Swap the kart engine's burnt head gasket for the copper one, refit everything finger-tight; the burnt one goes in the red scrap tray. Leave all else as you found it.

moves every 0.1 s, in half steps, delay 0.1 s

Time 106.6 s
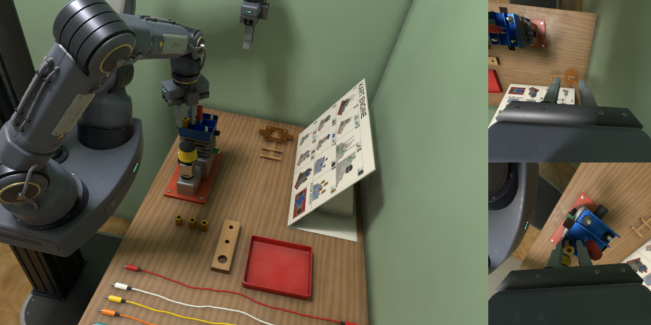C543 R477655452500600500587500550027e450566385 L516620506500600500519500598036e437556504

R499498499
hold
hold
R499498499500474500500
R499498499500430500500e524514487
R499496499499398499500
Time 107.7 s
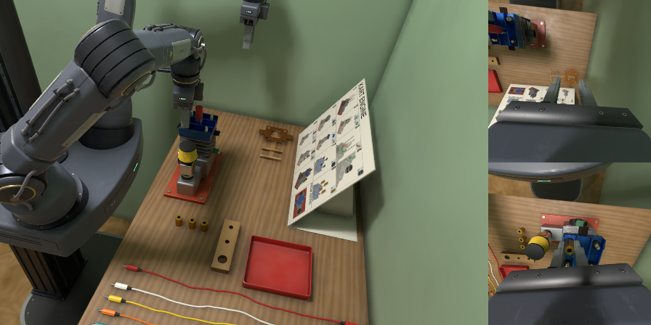C543 R476655452500600500492500600018e458572380 L516620506500600500519500598036e437556504

R499494499500384500500
R499494499500386500500
R499494499500384500500e528534488
R499494499500384500500
R499494499500386500500
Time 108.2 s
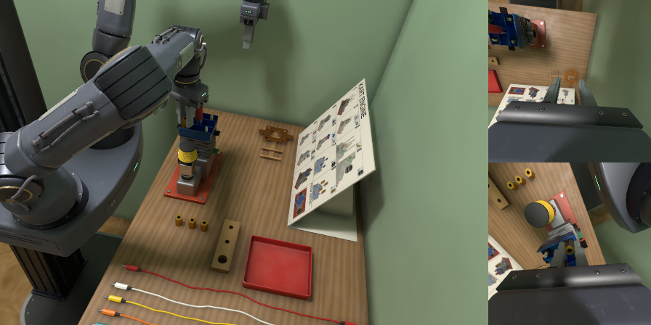C543 R476655452500600500410500544018e465579376 L516620506500600500519500598036e437556504

R499494499500384500500e527534492
R499494499500384500500
R499492499500384500500
R499492499500384500500e523534496
R499492499500386500500e523538496
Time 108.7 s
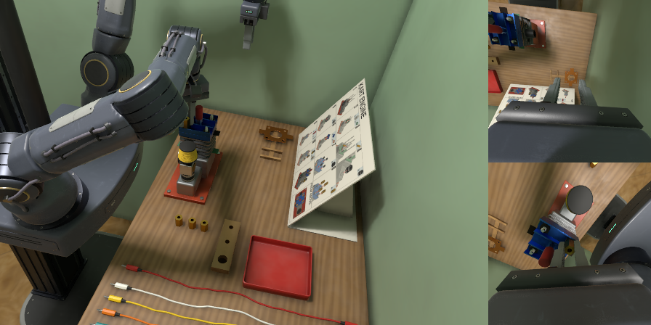C543 R476655452500600500416500445018e471588375 L516620506500600500519500598036e437556504

R499492499500386500500e521536498
R499492499500384500500e518534498
R499492499500384500500e517532499
R499490499500386500500e516530501
R499490499500384500500e514530502
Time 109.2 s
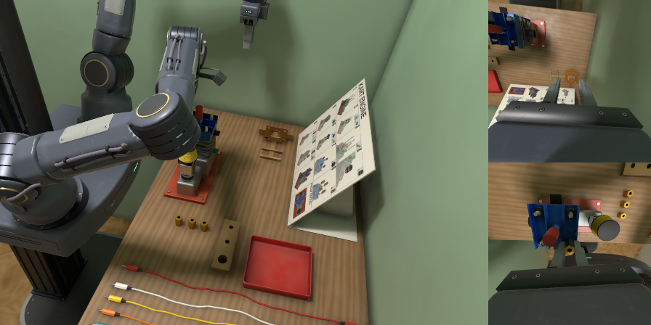C543 R476655452500600500503500400018e477597374 L516620506500600500519500598036e437556504

R499490499500384500500e513530504
R499490499500386500500e511528505
R499490499500384500500e511526505
R499490499500410500500e507518504
R499490499500454500500
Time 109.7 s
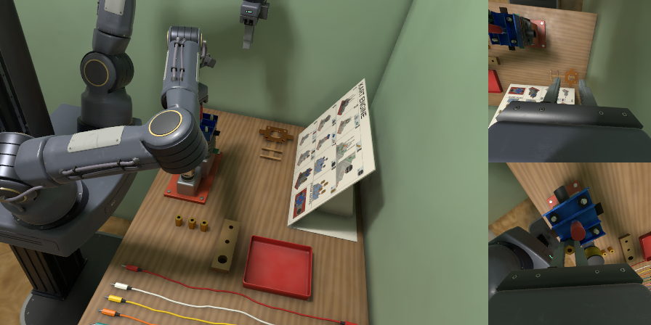C543 R476655452500600500587500451018e481606374 L516620506500600500519500598036e437556504

hold
hold
hold
R499490499500502500514
R499490499500502500509
hold
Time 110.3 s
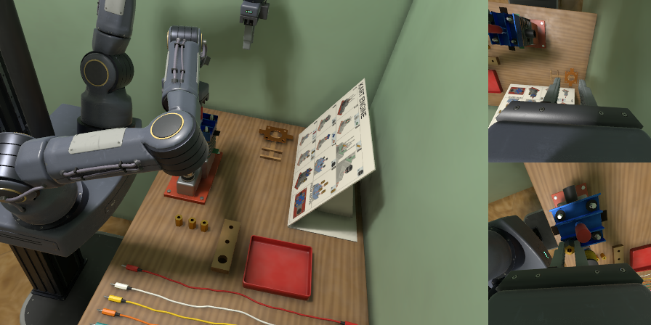C543 R477655452500600500592500461019e481607375 L516620506500600500519500598036e437556504

hold
R496500499500524500500
R496500499500566500500e494484500
R496500499500600500500
R496500499500612500500e489474498
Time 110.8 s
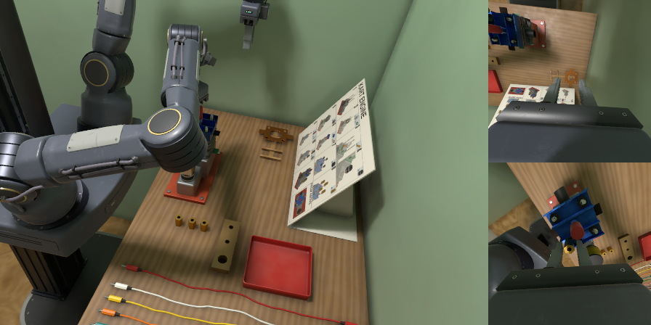C543 R477654452500600500576500435027e480605375 L516620506500600500519500598036e437556504

R499500499500610500500
R499498499500612500500e487472499
R499498499500612500500
R497500497500612500500e484470499
R497500497500614500500
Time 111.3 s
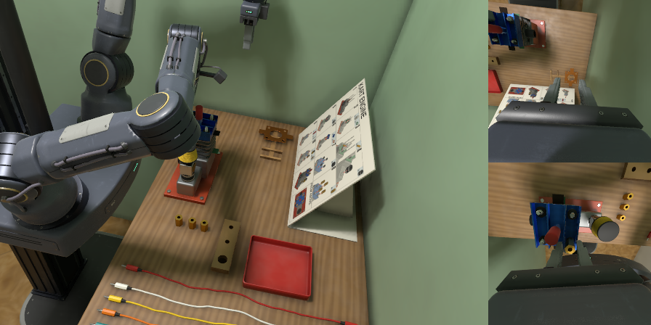C543 R477654452500600500487500401027e477597374 L516620506500600500519500598036e437556504

R496498499500614500500e483468501
R497498500500614500500
R499500499500612500500e482470502
R499498499501612499500
R497498497500610500500e477470504
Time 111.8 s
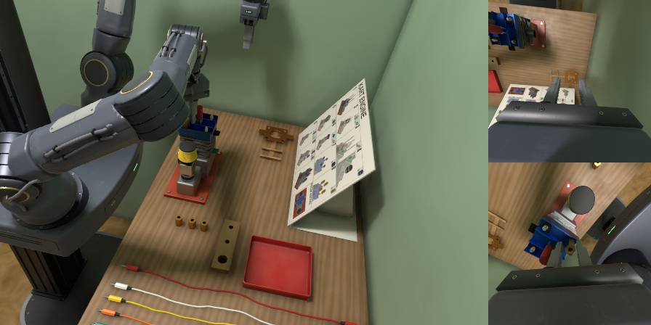C543 R477655452500600500409500459027e472588375 L516620506500600500519500598036e437556504

R497498497500610500500
R499500499500612500500e479472508
R499498499500614500500
R497500500500614500500
R497498497500614500500e473470511
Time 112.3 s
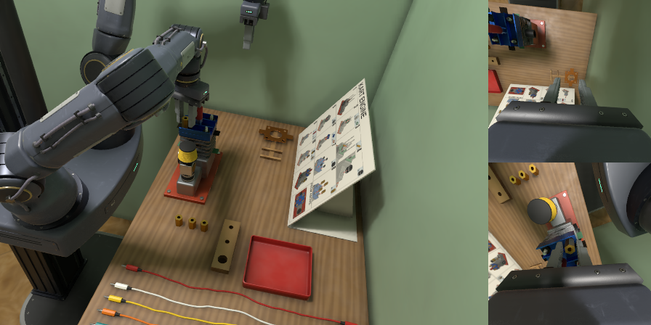C543 R477655452500600500416500554027e466580376 L516620506500600500519500598036e437556504

R497498497501614499500
R497500497501614499500e476474511
R496500499500612500500
R497500500500610500500
R499498499500612500500
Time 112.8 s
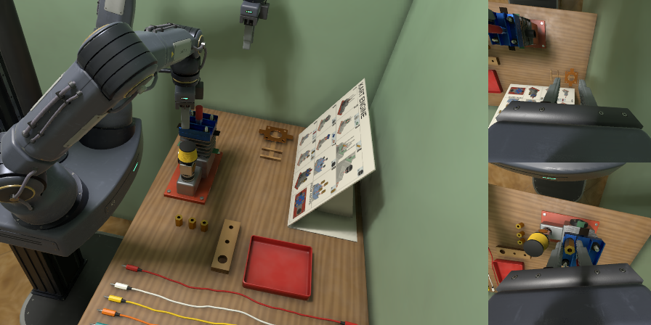C543 R476655452500600500502500600027e459573380 L516620506500600500519500598036e437556504

R499498499500614500500e474480514
R499498499501612499500
R497500497501588499500
R497498497500544500500
hold
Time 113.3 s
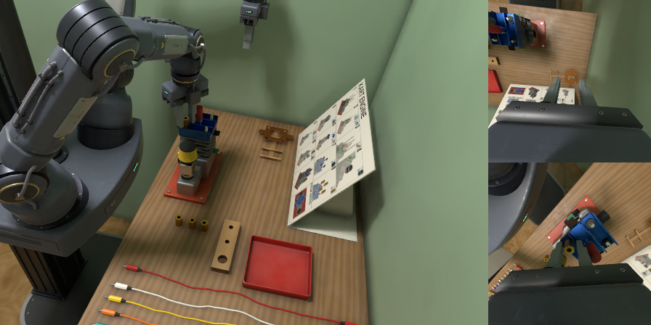C543 R476655452500600500579500561027e451567384 L516620506500600500519500598036e437556504

hold
hold
R497498500500498500474
hold
hold
R497500497
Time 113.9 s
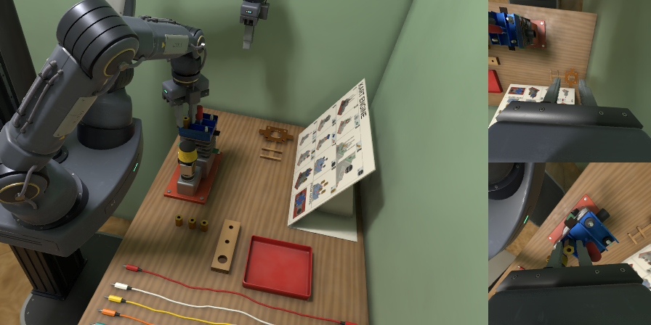C543 R477655452500600500580500560027e451567384 L516620506500600500519500598036e437556504

hold
hold
R499500499501476499500
R499498499501434499500e521514487
R499498499500402500500
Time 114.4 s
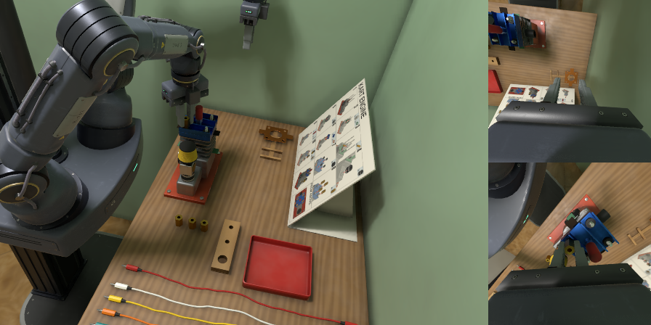C543 R476655452500600500576500565018e451567384 L516620506500600500519500598036e437556504

R499498499500388500500
R499498499500388500500
R499498499500386500500e531528482
R499498499500390500500
R499496499500390500500
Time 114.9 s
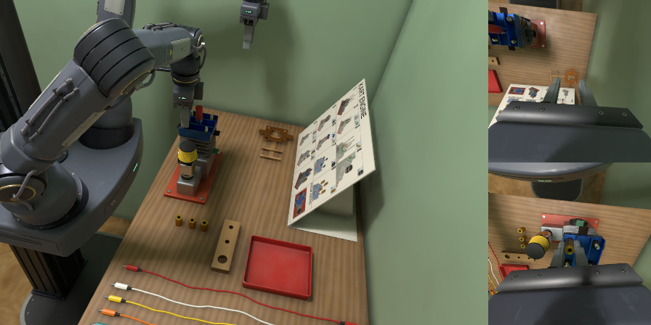C543 R476655452500600500491500600018e459572380 L516620506500600500519500598036e437556504

R499496499500386500500e529532486
R499496499500384500500
R499496499500386500500
R499496499500388500500e528532491
R499496499500388500500
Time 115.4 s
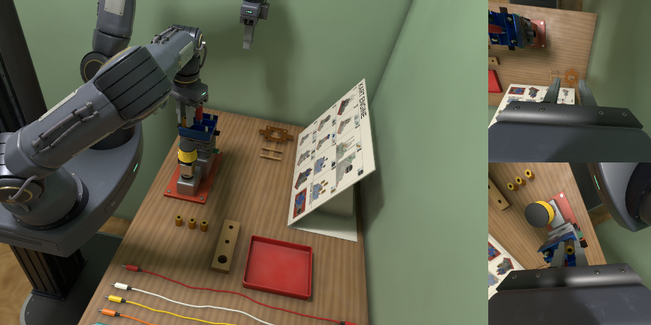C543 R476655452500600500411500545018e466580376 L516620506500600500519500598036e437556504

R499496499500388500500
R499494499500388500500e524536495
R499494499500388500500
R499494499500388500500
R499494499500388500500e521534498
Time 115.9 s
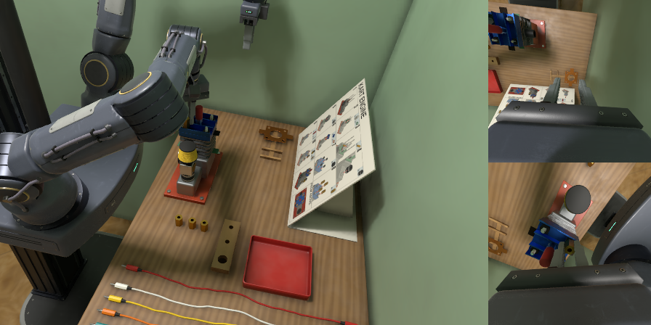C543 R476655452500600500414500449018e472589374 L516620506500600500519500598036e437556504

R499494499500386500500
R499494499500388500500
R499492499500386500500e517532502
R499492499500386500500e519536504
R499492499500388500500e516532504
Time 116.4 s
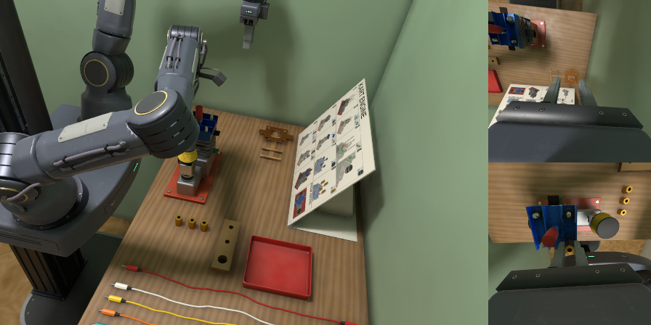C543 R476655452500600500497500400018e477597374 L516620506500600500519500598036e437556504

R499492499500388500500e513528504
R499492499500386500500e511528502
R499492499500386500500e510528504
R499492499500410500500e507520504
R499492499500452500500
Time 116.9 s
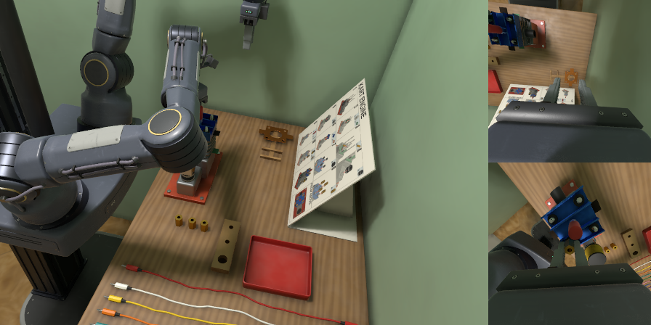C543 R476655452500600500583500444018e481606375 L516620506500600500519500598036e437556504

hold
hold
hold
R499492499500502500515
R499492499500502500509
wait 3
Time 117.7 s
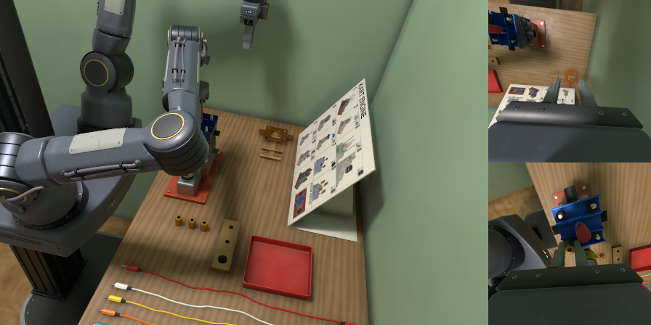C543 R476655452500600500593500463018e481607375 L516620506500600500519500598036e437556504

R496496499500500500500
R496500499500524500500
R496500499500570500500e494484497
R497500497500604500500
R497500497500616500500e487470496
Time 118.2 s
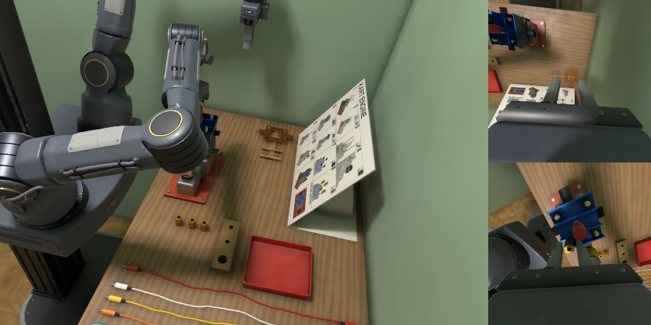C543 R477654452500600500583500444027e480605375 L516620506500600500519500598036e437556504

R497500497500614500500
R497500500500618500500e487472499
R499498499500618500500
R499500499500616500500e484470499
R497498497500618500500
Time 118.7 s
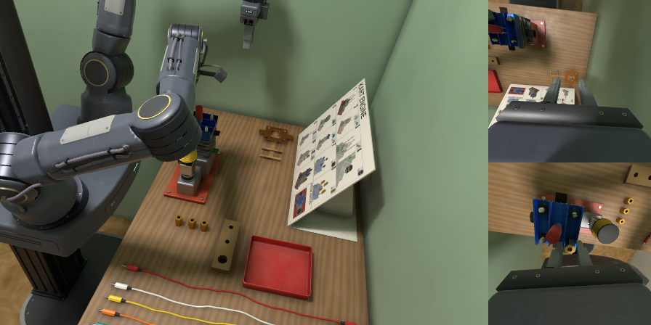C543 R477654452500600500494500400027e477597374 L516620506500600500519500598036e437556504

R496500499500618500500e482468502
R497498500500616500500
R499500499500614500500e482470505
R499498499499616499500
R497500497500618500500e478468506
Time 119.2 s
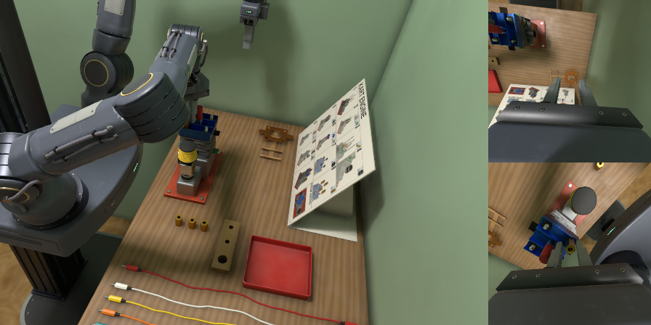C543 R477654452500600500410500456027e472588374 L516620506500600500519500598036e437556504

R496498499501618499500
R497500497500616500500e478470506
R499498499500616500500
R499500499500618500500
R499498499500618500500e473472511
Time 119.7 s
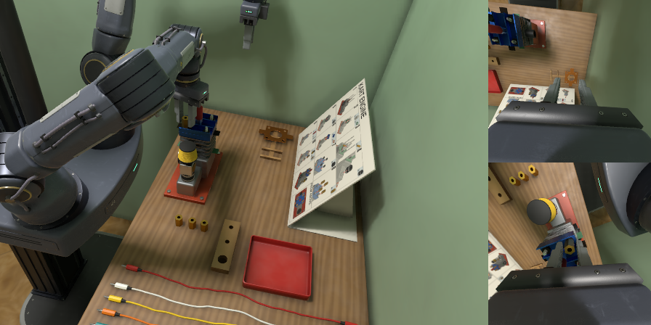C543 R477655452500600500417500556027e465579377 L516620506500600500519500598036e437556504

R497500497500618500500
R499500499501592499500
R497498500501546499500
R497498497
hold
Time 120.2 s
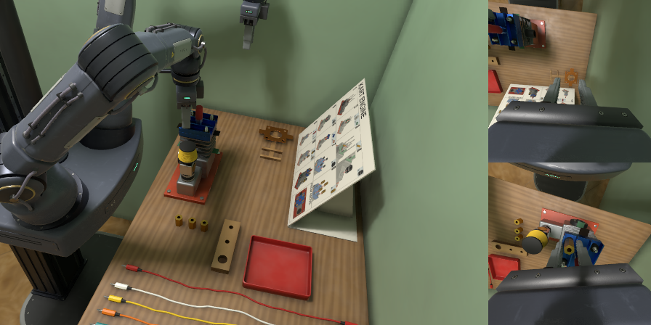C543 R477655452500600500486500599027e459573379 L516620506500600500519500598036e437556504

hold
R497498500500500500474
hold
hold
hold
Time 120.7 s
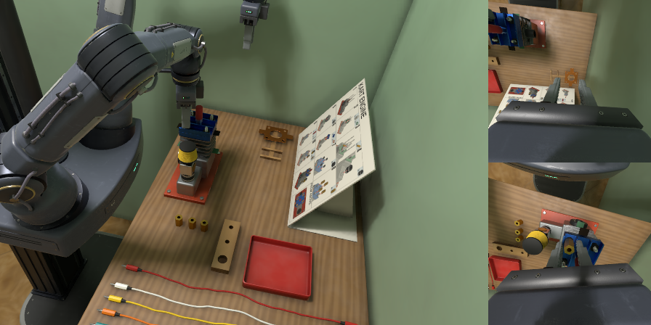C543 R477655452500600500486500599027e459573379 L516620506500600500519500598036e437556504

hold
hold
hold
hold
R499498499500476500500
R499498499500434500500e521520489
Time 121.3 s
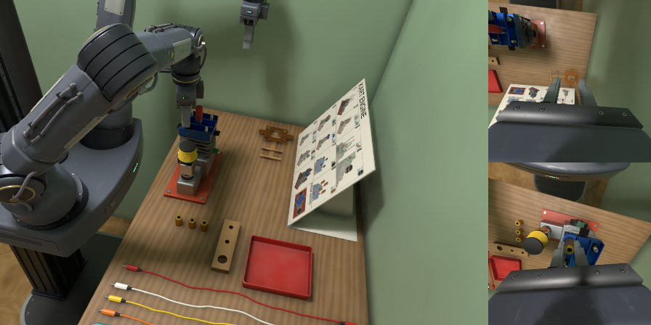C543 R477655452500600500485500599018e459573379 L516620506500600500519500598036e437556504

R499498499500404500500
R499498499500392500500
R499496499500392500500e528532488
R499496499500392500500
R499496499500390500500
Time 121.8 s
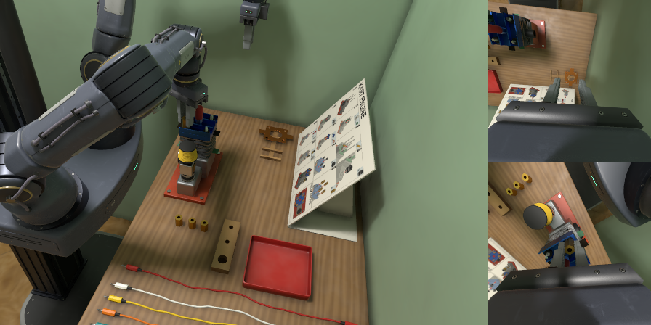C543 R476655452500600500415500552018e465579377 L516620506500600500519500598036e437556504

R499496499500390500500e527532492
R499496499500390500500
R499494499500390500500e524534492
R499494499500390500500
R499494499500390500500e520534497
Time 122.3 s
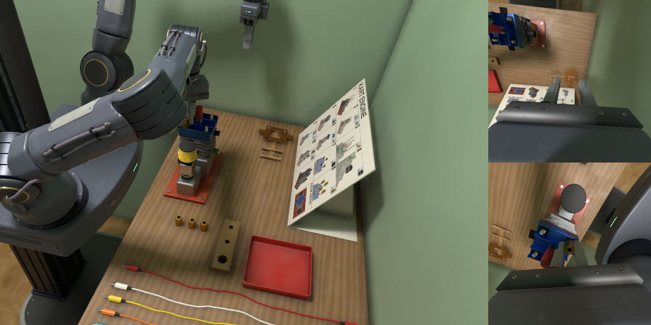C543 R476654452500600500409500458018e471587375 L516620506500600500519500598036e437556504

R499494499500390500500
R499492499500392500500e520534499
R499492499500388500500e520534499
R499492499500388500500e517532499
R499492499500392500500e514528502
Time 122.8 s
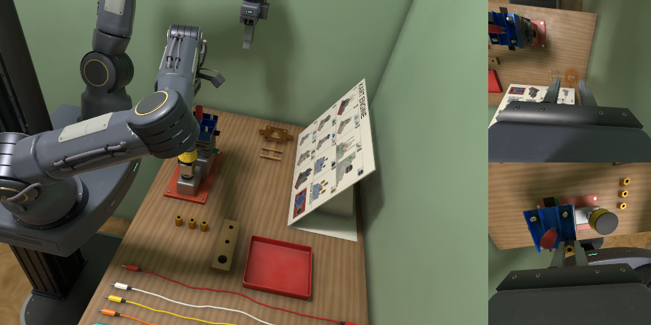C543 R476654452500600500486500401018e476596374 L516620506500600500519500598036e437556504

R499492499500390500500e513528504
R499498499500414500500e510524501
R499500499500456500500
hold
hold
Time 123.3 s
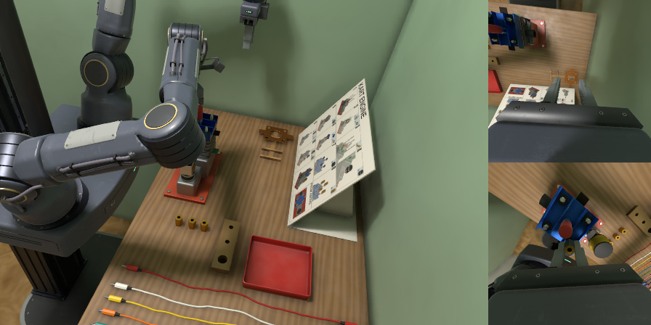C543 R477653452500600500552500414018e479602374 L516620506500600500519500598036e437556504

R499486499501514499500
R499470499501532499500
R498458493500552500500
R495454485500568500500e481462488
R492460468500590500500e475458468
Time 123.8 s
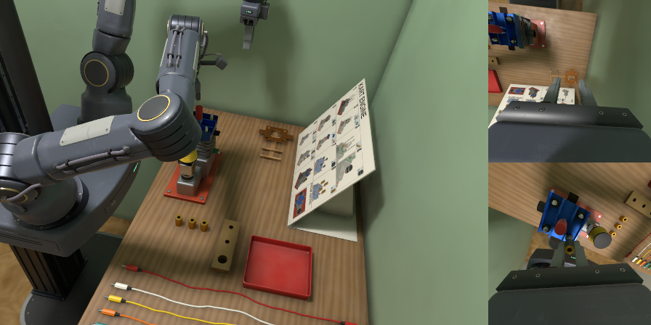C543 R477648451500600500527500404018e477598374 L516620506500600500519500598036e437556504

R489472448500606500500e467456450
R487488432500614500500e458454436
R485496428500616500500e453454433
R485500425499618501500e446452432
R484502427499618501500e440454438
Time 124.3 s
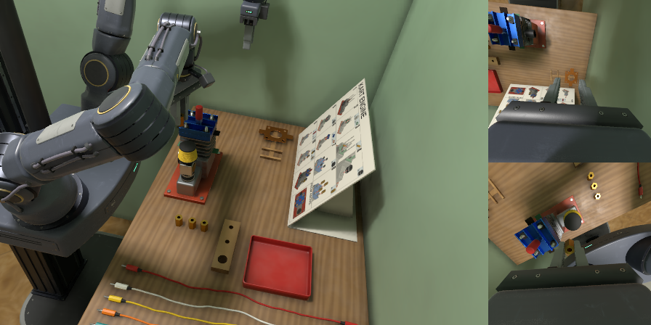C543 R474643437501600501436501423018e468586361 L516620506500600500519500598036e437556504

R487508430500620500500e435454444
R487516435500618500500e432456455
R487526441500618500500e435460467
R489536448500616500500e441466478
R490546452500618500500e449470487
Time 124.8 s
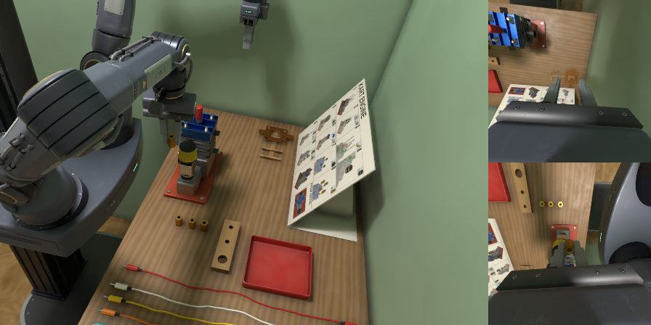C543 R471648420501600500402501518018e451575347 L516620506500600500519500598036e437556504

R490554458500616500500e462476497
R490562461500618500500e473480502
R490566463500616500500
R493580463500614500500
R492596465501608499500
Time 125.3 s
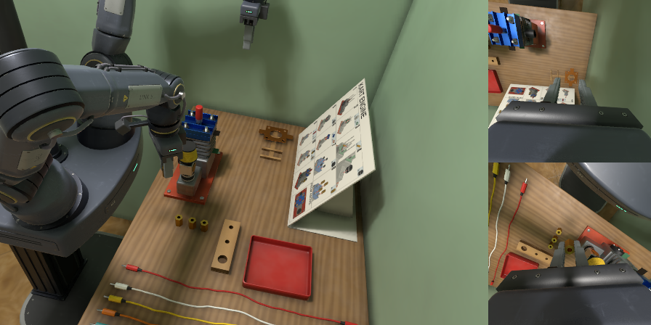C543 R469664410500600500466500594018e442568347 L516620506500600500519500598036e437556504

R494612472501582499500e547522520
R494616483500550500500e570538525
R496606493500524500500e573546530
R497588497
R497562500
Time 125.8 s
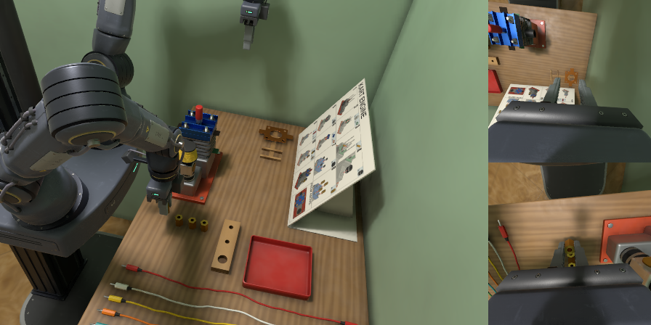C543 R469692405500600500519500598018e454575353 L516620506500600500519500598036e437556504

R497538500
R499518499
R499506499
hold
hold
R499500499500502500540
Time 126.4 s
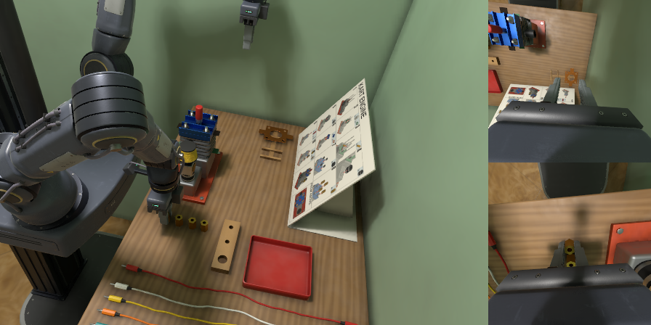C543 R469699405500600500519500598018e461579357 L516620506500600500519500598036e437556504

R499500499500502500540
R499500499500500500540
R500500500500500500540
R500500500500500500540
R497498500500500500540
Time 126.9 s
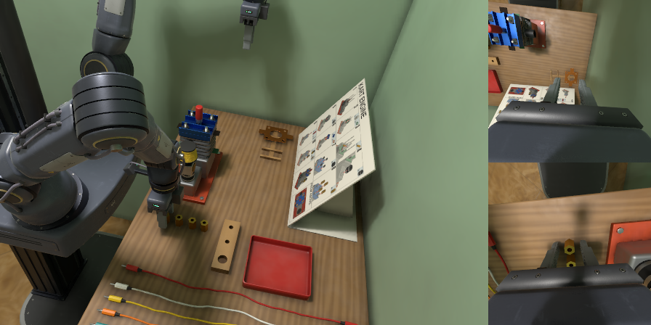C543 R469700405500600500519500598049e461580357 L516620506500600500519500598036e437556504

R497498500500500500540
R499498499500500500540
R499500499500500500531
hold
hold
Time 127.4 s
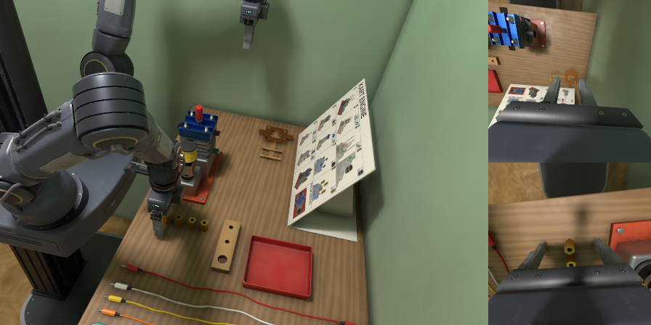C543 R469700405500600500519500598101e461580357 L516620506500600500519500598036e437556504

hold
R499478499
R499444499
R499410499
R497386500e418448461
R499378499e411452463
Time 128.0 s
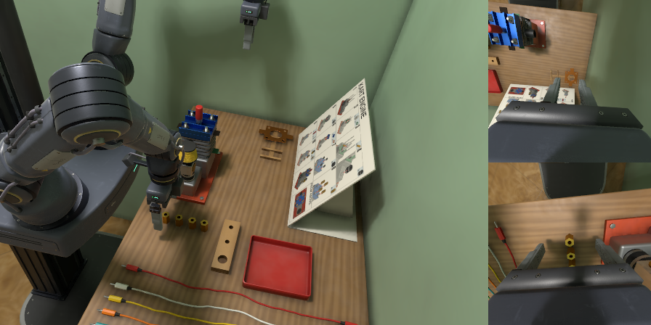C543 R469689405500600500519500598101e454574353 L516620506500600500519500598036e437556504

R499372499500500500500e409454472
R500378506e419462484
R505384515e438472496
R511400535e476486511
R520410560
